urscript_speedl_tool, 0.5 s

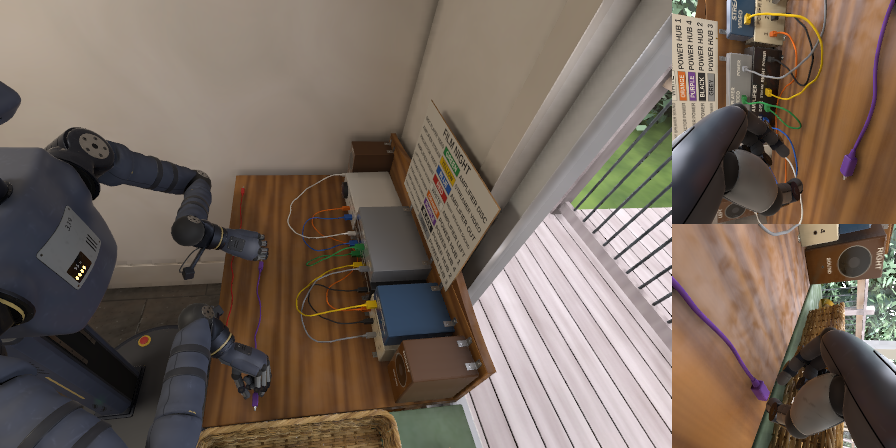R -116 834 219, 10 78 -62, 99 -2 13, 7, tips 16 30 123, 16 62 124, 6 44 74, -10 40 65, -21 39 59. L -160 773 579, 23 78 59, -94 3 33, 14, tips 15 -26 124, 15 -68 125, 6 -43 74, -10 -40 66, -22 -39 59. Base. Camera 870, 7 74 67, 100 -9 0

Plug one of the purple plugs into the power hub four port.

speedl(in_tool([0.028, 0.003, 0.036, 0.00, 0.00, 0.00]), a=5) # right
rq_move(248) # right
set_thumb([0.000, -0.001, 0.002]) # right
set_index([-0.001, 0.003, 0.001]) # right
set_middle([0.000, 0.000, 0.000]) # right
set_ring([0.000, 0.000, 0.000]) # right
set_little([0.000, 0.000, 0.000]) # right
speedl(in_tool([0.000, 0.000, 0.000, 0.00, 0.00, 0.00]), a=5) # left
rq_move(217) # left
set_thumb([0.000, 0.000, 0.000]) # left
set_index([0.000, 0.000, 0.000]) # left
set_middle([0.000, 0.000, 0.000]) # left
set_ring([0.000, 0.000, 0.000]) # left
set_little([0.000, 0.000, 0.000]) # left
set_base([0.000, 0.000, 0.000])
